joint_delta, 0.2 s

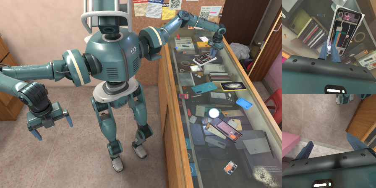R joints 31 106 -11 126 -66 98 -148, 285 -387 261, 0 0 -100, 0 100 0, 110. L joints 76 116 -106 58 110 -71 30, 41 777 57, -1 0 -100, -100 -5 1, 13. Torso joints 462. Base. Camera 813 -290 882, -61 34 -72, 50 86 -2

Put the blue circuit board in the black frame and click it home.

L497502507500499495499500 B500500500
